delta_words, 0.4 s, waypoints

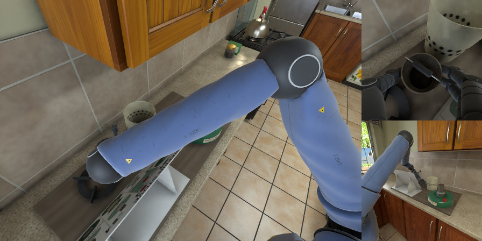R -189 653 404, -10 82 56, 98 0 17, 84, tips 0 -55 177, 15 51 178, -15 51 178. Camera 739, 6 75 66, 100 -8 0

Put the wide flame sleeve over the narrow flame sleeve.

R up 12 near 1 ccw 1 close 18t500515499i500488499m500488499
